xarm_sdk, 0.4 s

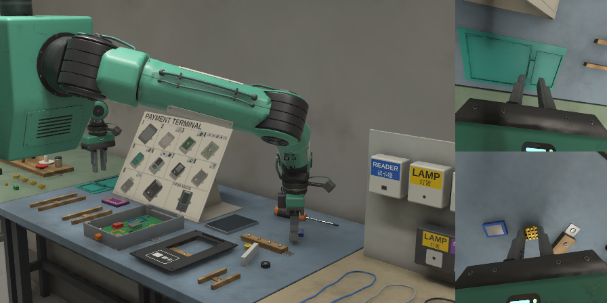R 613 -363 24, 0 0 -100, -77 -64 0, 23. L 561 455 68, -1 1 -100, -100 0 1, 23. Base. Camera -654 -1344 638, 70 68 -23, 70 -72 0
right.set_servo_cartesian([613.1, -363.3, 24.4, 180.0, 0.1, -50.6])
right.set_gripper_position(176)
left.set_servo_cartesian([560.9, 455.5, 68.0, 179.7, 0.6, -90.2])
left.set_gripper_position(178)
base.move(0.0, 0.0, 0.0)

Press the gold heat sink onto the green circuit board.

right.set_servo_cartesian([577.5, -320.7, 76.7, 180.4, -0.2, -44.5])
right.set_gripper_position(0)
left.set_servo_cartesian([560.7, 455.6, 68.2, 179.7, 0.6, -90.2])
